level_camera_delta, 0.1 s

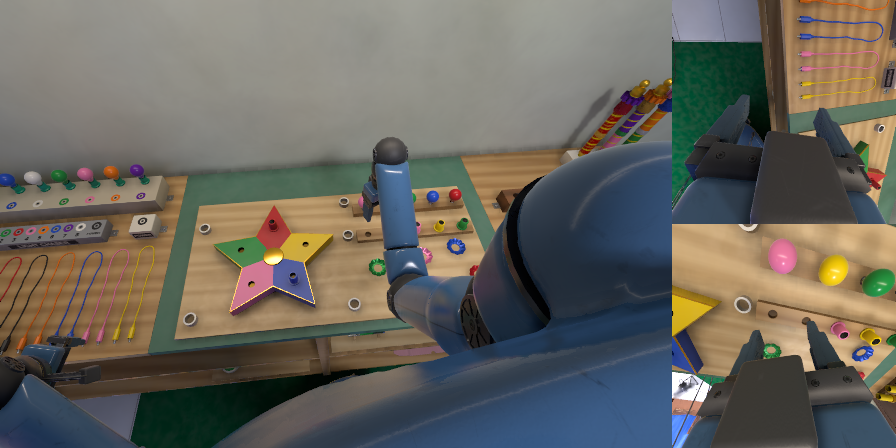R 121 710 525, -1 100 2, 87 0 48, 63. L -536 659 100, -33 91 24, 14 -20 97, 94. Base. Camera 1618, 0 83 56, 100 0 0

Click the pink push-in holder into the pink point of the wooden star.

R555511501499500499500 L500500500 B500500500
